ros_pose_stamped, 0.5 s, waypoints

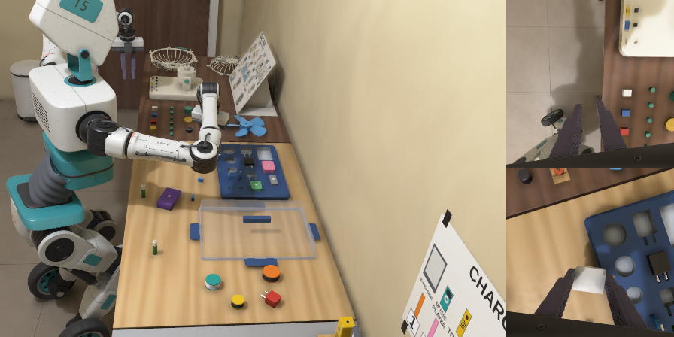R 491 -158 84, 16 13 -98, 60 -80 -1, 53. L 400 400 162, 1 0 -100, 95 -31 0, 26. Base. Camera -403 -1572 1091, 52 66 -55, 82 -56 10
right_pose: {position: {x: 0.4913, y: -0.1581, z: 0.0842}, orientation: {x: -0.944, y: -0.314, z: -0.094, w: 0.035}}
right_gripper: {position: 0.0529}
left_pose: {position: {x: 0.4002, y: 0.3997, z: 0.1619}, orientation: {x: 0.808, y: 0.589, z: 0.004, w: 0.000}}
left_gripper: {position: 0.0257}
base: {forward: 0.0000, left: 0.0000, turn_left: 0.000}

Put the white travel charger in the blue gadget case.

right_pose: {position: {x: 0.5865, y: -0.1608, z: 0.0839}, orientation: {x: -0.994, y: 0.034, z: -0.104, w: -0.001}}
right_gripper: {position: 0.0417}
left_pose: {position: {x: 0.4003, y: 0.3997, z: 0.1618}, orientation: {x: 0.808, y: 0.589, z: 0.003, w: 0.000}}
base: {forward: -0.0001, left: -0.0001, turn_left: 0.000}
